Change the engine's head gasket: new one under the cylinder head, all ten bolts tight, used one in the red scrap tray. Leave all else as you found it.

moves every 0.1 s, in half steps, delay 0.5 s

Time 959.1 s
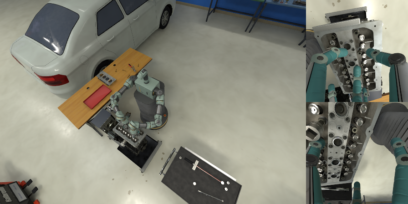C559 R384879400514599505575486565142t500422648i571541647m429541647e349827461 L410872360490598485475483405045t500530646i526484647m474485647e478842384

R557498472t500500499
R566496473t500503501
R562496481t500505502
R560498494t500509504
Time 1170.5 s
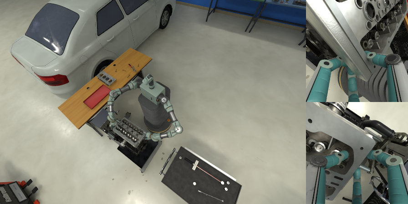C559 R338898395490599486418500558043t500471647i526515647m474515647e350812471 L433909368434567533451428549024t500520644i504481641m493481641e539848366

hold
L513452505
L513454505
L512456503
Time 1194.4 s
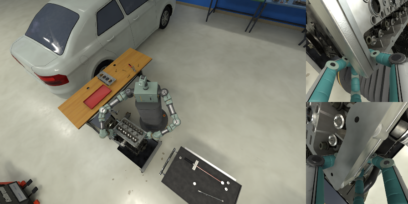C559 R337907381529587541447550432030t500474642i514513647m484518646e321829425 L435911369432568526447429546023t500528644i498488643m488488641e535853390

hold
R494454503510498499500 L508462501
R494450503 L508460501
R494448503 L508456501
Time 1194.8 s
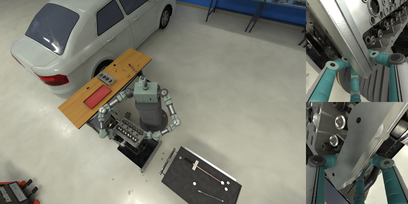C559 R337906381529587541446550432030t500476642i514514647m484520647e321828426 L435910369432568526447429546023t500526644i498486643m488486642e535852390

R494448503 L508454501t500473486i473531467m525522479
R492446503 L508452501
R492446503 L508452501
L508452501
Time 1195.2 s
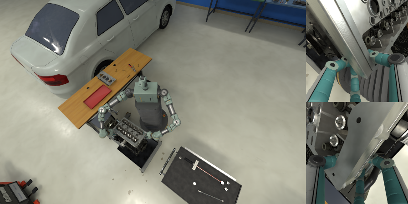C559 R337906382529587541446550432030t500476642i514515647m484520647e321828426 L434910369431568527447428545023t500526644i498486643m488486642e536852390

hold
hold
R490454503
hold
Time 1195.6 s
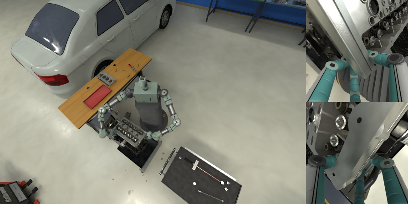C559 R337904381529586541446550432030t500476642i513515647m484520647e320827426 L435910369431567527447428545024t500524644i498485643m488484642e536852390

hold
L508452501
R492454505 L508448501
L508446501
R492452505 L510444503
L510444501
R494454505 L516426498
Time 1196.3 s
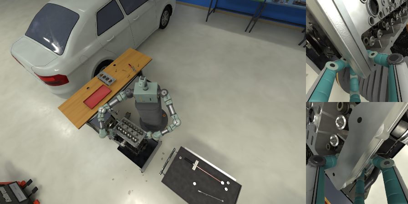C559 R337904381528586542446550433030t500476642i513515647m484520647e320827426 L435910369431567527447428545024t500524644i498484643m488484642e536852390

L516426498
R495456507 L516428498
hold
hold
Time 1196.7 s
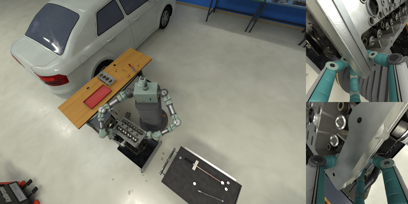C559 R337903382529586542446550432030t500476642i514515647m484521647e320826427 L435909369431567527447428545024t500524644i498484643m488484642e536851390

L514450497
hold
hold
R494454505 L514446499
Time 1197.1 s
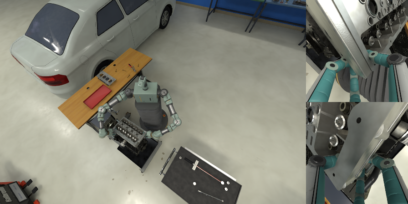C559 R337902382530586542447551432030t500476642i514514647m484521647e320826427 L435905370432568527447428545025t500525644i498484644m488484642e537849389

R496450504 L514444499
R496446504 L516442498
R496446504 L516440498
R497444506 L516440498
R496444504 L516438496
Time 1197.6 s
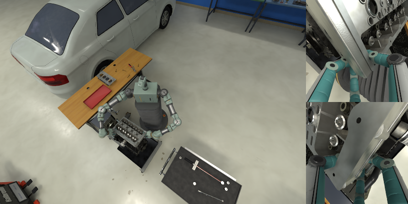C559 R337902382530586541447551432030t500476642i514514647m484521647e320826427 L435905370432568527446428545025t500525644i498484644m488484642e537848389

R494442505 L514438495
R494446503 L513440493
R494448503 L513442493
hold
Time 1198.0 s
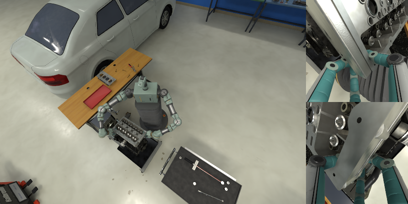C559 R337901382530586542447551433030t500477642i514514647m484521647e320825427 L435904370432568528447428545025t500525644i498484644m488484643e538848389

hold
L513448493
hold
hold
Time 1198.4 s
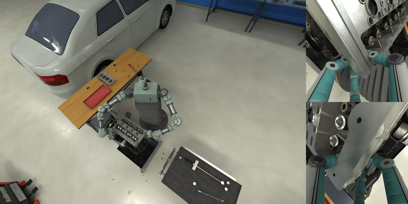C559 R337899383530586542447552433030t500477642i514514647m484521647e319824428 L435902371432568528447428544025t500525644i498484644m488484643e538847389

R492446501e525480465 L513438493e497476494
R492428501e525464465 L513422493e497460494
R494408501e523444465 L513400493e497440494
R507494511498500500500e516502478 L513480507498500500500e488490497
Re514528480 L513500509e489514495
R507528513
Li473533465m525524478
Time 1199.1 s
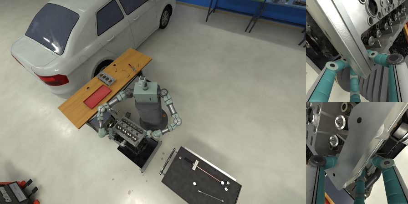C559 R337898383530585543447552433030t500477642i514514647m484521647e319823428 L435901371432568528447428544025t500525644i498484644m488484643e538846389

R495438488504498500500t500516492i462471462m532469469e519488468 L503436486499496508500e497484490
R497442488504498502500
R499454494 L508460497
Li475535465m524525478
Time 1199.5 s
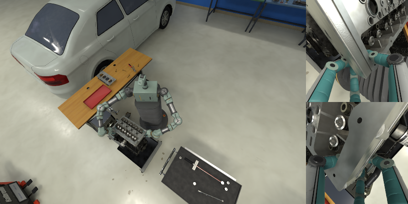C559 R339902385530586540446550432031t500477642i514515648m484522647e318825430 L437905373434570529445430545025t500523644i498483644m488483643e538847390

Li474535465m525525477
Li475535465m524525477
Li474535465m525525477
hold
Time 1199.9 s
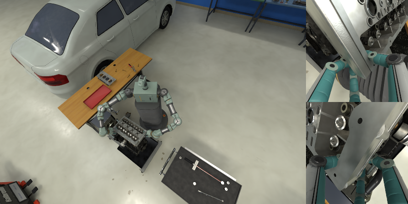C559 R338902384530586540447551432030t500478642i514515648m484522647e318825429 L436904372434569528446429545026t500523644i497482644m488482643e538847389

hold
R500454498 L508450495
R500452500 L508448495
R500448500 L508444497
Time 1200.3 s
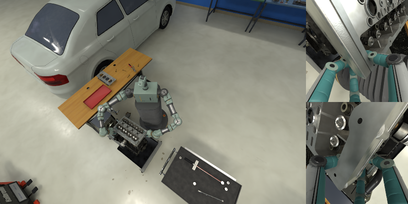C559 R338902384530586541446550432030t500478642i514515648m484522647e319825429 L436904372433569528446429545026t500523644i497482644m487482642e538847389

R500444500 L508438497
R502440500 L510434499
R504438502 L510432499
R504436504 L512432499
R502436504 L510430499
R502436502 L510430499
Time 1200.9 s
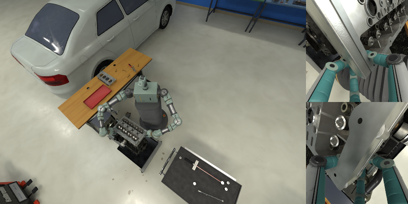C559 R339902385530586541446550433030t500478642i514515648m484522647e318825429 L436904372433569528446429545026t500523644i497482644m487482642e538847389

R502436500 L510430499
R502436500 L512432499
R502436502 L512430499
R502436502 L512430499
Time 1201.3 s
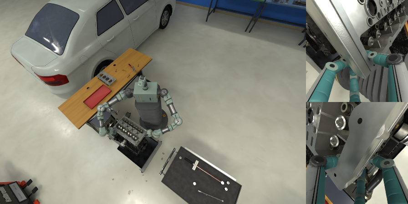C559 R339899385530586541446550432031t500478642i514515648m484522647e318823430 L437901373433569528446429545026t500523644i497482644m487482642e540846389

R502438504 L512430499
R502438502 L512434499
R502440502 L510434499
R502442500 L510438499
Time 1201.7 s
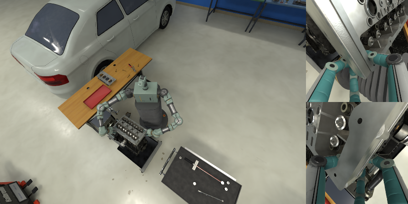C559 R339896386530586541446550433031t500478642i514515648m484522647e317821431 L437898374433569528446429545026t500523644i497482644m487482642e541843389

R500444500 L510438497
hold
R500452500
hold
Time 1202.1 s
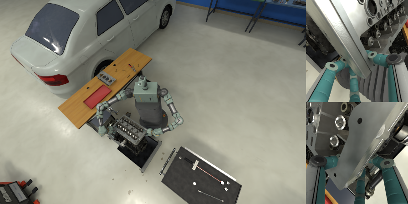C559 R340893386530586541446550433031t500478642i514515648m484522647e317820432 L438895374433569528446429545026t500523644i497482644m487482642e542841389

hold
hold
B499501500
B493503500
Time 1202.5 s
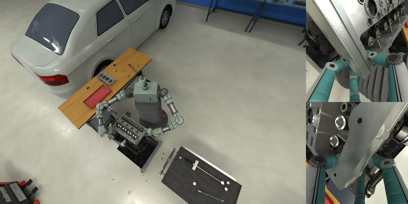C559 R340891386530586541446550433031t500478642i514515648m484522647e316819433 L438893374433569528446429545026t500523644i497482644m487482642e542840389

B483507500
B471512500
B461517500
L515444510 B451520500
B444523500
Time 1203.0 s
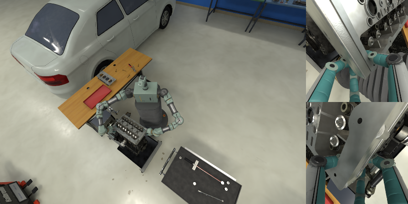C559 R340891387530586541446550433031t500478642i514515648m484522647e316819433 L438893374433569528446429545026t500523644i497482644m488482642e542840389

B438526500
B435528500
B433528500
B433528500
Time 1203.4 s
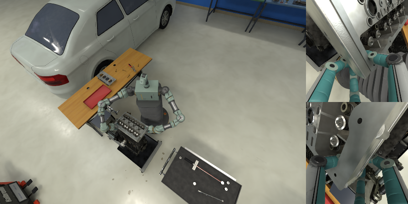C559 R347891400530586541446550433031t500478642i514515648m484523647e323819448 L445893388433569528446429545026t500523644i497482644m488482642e550840404

B435527500
B439526500
B444524500
B451521500
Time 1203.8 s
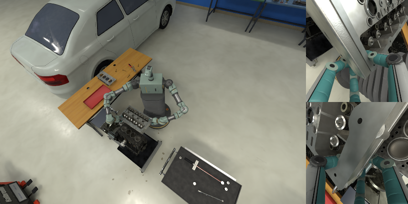C559 R360891426529586541446550432031t500478642i514515648m484523647e336819472 L458892414433569528446429545026t500523644i497482644m487482642e562840428

B460517501
B470513501
B480508500
hold
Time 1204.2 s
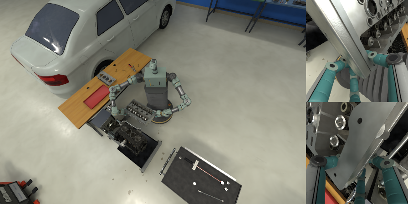C559 R372891450529586541446550432031t500478642i514515648m484522647e348819496 L470892438433569528446429545026t500523644i497482644m487483642e574840452

hold
hold
hold
hold
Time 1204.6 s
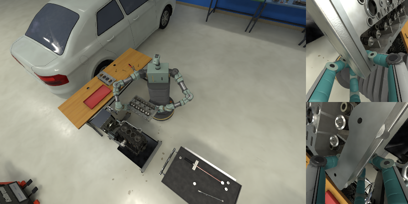C559 R378891462529586541446550432031t500478642i514515648m484523647e354819506 L476892450433569528446429545026t500523644i497482644m487483642e579840463

hold
hold
hold
hold
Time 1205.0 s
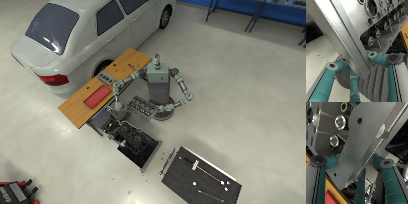C559 R378892462529586541446551433031t500478642i514515648m484523647e355819508 L475893450433569529446429545026t500523644i497482644m488482642e580840465

hold
hold
hold
R507490511498500500500 L513472509498500500500
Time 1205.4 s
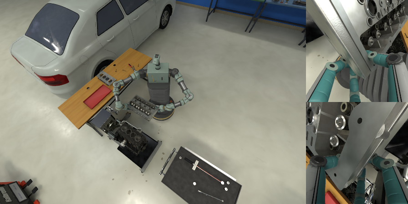C559 R379891463529587541446550432031t500478642i514515648m484523647e354819509 L476892451433569528446429545026t500523644i497482644m487483642e581840465

hold
B498501500
B494501500
B489502500
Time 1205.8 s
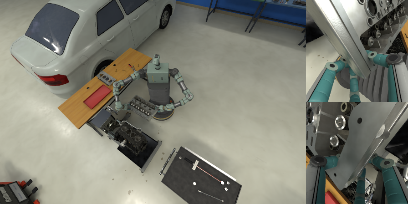C559 R378891462529586541446550433031t500478642i514515648m484523647e355819509 L476893450433569528446429545026t500523644i497482644m488482642e580840465

B484503500
B479505500
B474506500
B469507500
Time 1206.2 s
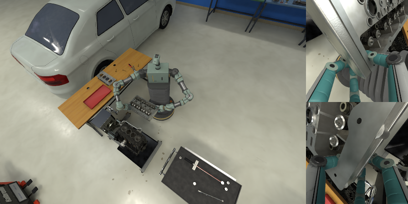C559 R379896465530587539446549432031t500478642i515514648m484523647e354821511 L477896452435570528445430546026t500523644i497482644m487482642e580841466

B464508500
B460508500
B456509501
B451510501
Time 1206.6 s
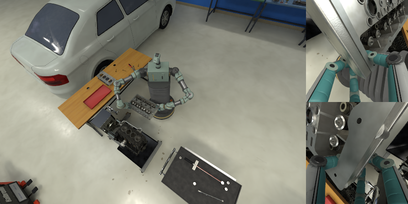C559 R381896472530587539446549432031t500478642i515515648m484523647e356821519 L479896460435570528445430546026t500523644i497482644m487482642e583841474

B447512500
B444512500
B441513500
B437513501
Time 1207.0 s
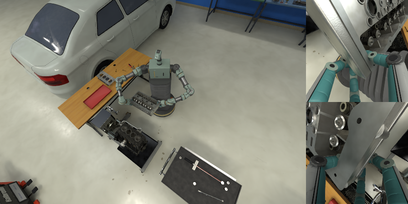C559 R385895485530587539446549432031t500478642i515514648m484523647e359821530 L483896473435570528445430546026t500523644i497482644m487482642e586841485

B433514500
B431515500
B428515500
B426516501
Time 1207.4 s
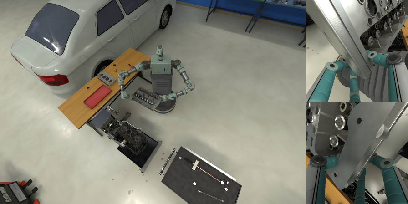C559 R392895509530587539446549432031t500478642i515514648m484523647e366821555 L490896497435570528445430546026t500523644i497482644m487482642e593841511

B424516501
B423517501
B422517500
B420517500
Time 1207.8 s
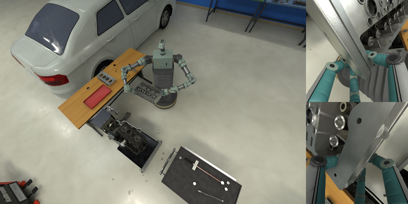C559 R399896535530587539446549432031t500478642i515514648m484523647e374821582 L497896523435570528445430546026t500523644i497482644m487482642e601841537

B419517500
B419517501
B419517501
B419517501
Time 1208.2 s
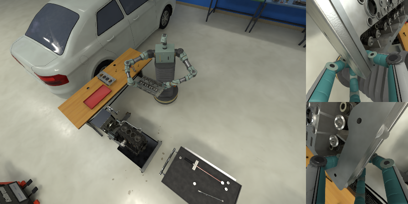C559 R407895562530587539446549432031t500478642i515514648m484523647e380821604 L505896550435570528445430546026t500523644i497482644m487482642e607841560

B420517500
B421517500
B422517500
B423516501
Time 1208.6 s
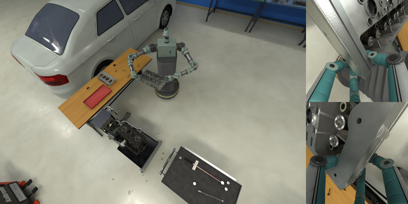C559 R417895597529587539446549432031t500478642i515514648m484523647e391821643 L515896585435570528445430546026t500523644i497482644m487482642e618841599

B425516501
B428516501
B430515500
L507450493 B433514500
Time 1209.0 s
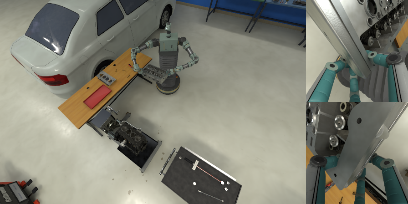C559 R425895624529587540446549432031t500478642i515514648m484523647e398821666 L522896613435570528445430546026t500523644i497482644m487482642e625841623

B435514500
B438514501
B442512501
B446511501
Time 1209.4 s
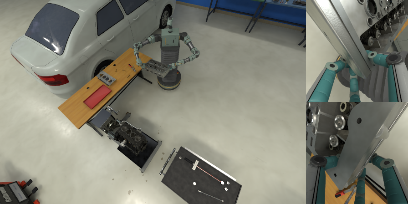C559 R433895653529587540446549432031t500478642i515514648m484523647e406821696 L531896642434570528445430546026t500523644i497482644m487482642e633841653

B450511500
B453510500
B458509500
B462508500
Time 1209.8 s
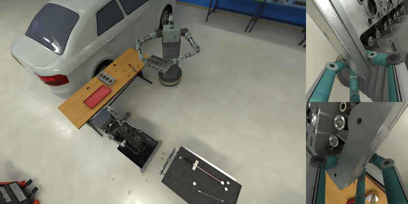C559 R440896678529587540446549432031t500478642i515514648m484523647e413821721 L538896667434570528445430546026t500523644i497482644m487482642e640841678

B467507500
B471506500
B476505500
B481504500
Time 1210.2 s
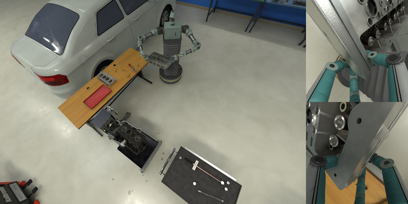C559 R446896700529587540446549432031t500478642i515514648m484523647e420821745 L544896688434570528445430546026t500523644i497482644m487482642e647841703

B487503500
B492502500
hold
hold
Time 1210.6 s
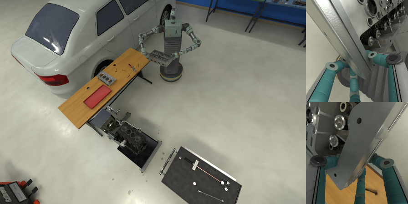C559 R449895710529587540446549432031t500478642i515514648m484523647e423821754 L547896699434570528445430546026t500523644i497482644m487482642e650841712

hold
hold
hold
hold
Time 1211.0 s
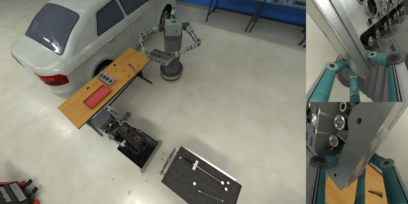C559 R450895715529587540446549432031t500478642i515514648m484523647e424821760 L548896704434570528445430546026t500523644i497482644m487482642e651841718

hold
hold
hold
hold
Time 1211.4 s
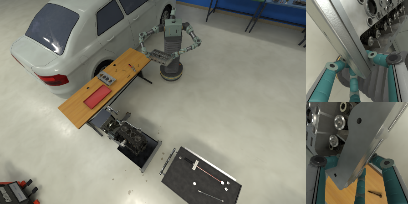C559 R450896715529587540446549432031t500478642i515515648m484523647e424821761 L548896703434570528445430546026t500523644i497482644m487482642e651841718

R507492507498500500500 L511474505500500500500
hold
L511470507 B500499500
L506454501500498504500
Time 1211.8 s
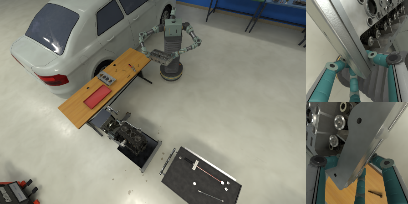C559 R450895715529587540446549432031t500478642i515514648m484523647e424821761 L548896704434570527445430546026t500523644i497482644m487482642e651841718

R504482504498500500500 L510466503498500502500 B500500500
L510470503500500500500
hold
hold
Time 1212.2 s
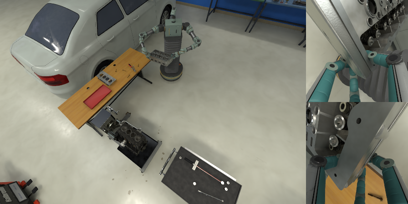C559 R451900716530587538446549431031t500478642i515514648m484523647e424823762 L549899705436572528444432547026t500523644i497482644m487482642e651842718

hold
Li475535465m525525477
hold
Lm524525477
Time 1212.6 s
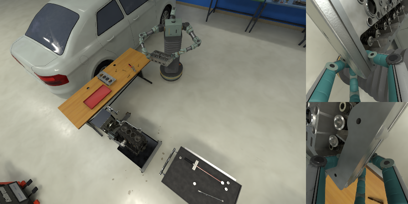C559 R452904718530588537446548431031t500478642i515514648m485523647e423825763 L549902706437573528443433548026t500523644i497482644m487482642e651843719

Li476535465
Lm523525477
R507492507498500500500 L511472505498500500500i477534465m522525477
Li478534466
Li479534466m521525478
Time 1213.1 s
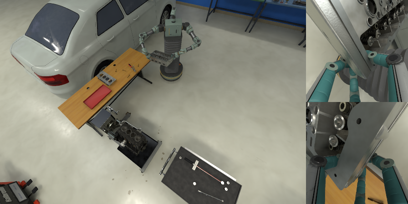C559 R452904718531588537446548431031t500478642i515514648m485524647e423825763 L549901706437573528443433548026t500523644i497483643m487482642e651843719

L506456499502498504500i479534467m520525478
Lt500477486i480534468
R499452494502500502500 Li479534468m521524479
R499452494 L506450495i478534468
R497448494 L505446493i477534468m522524479
R497444492502500502500 L503442494500498504500
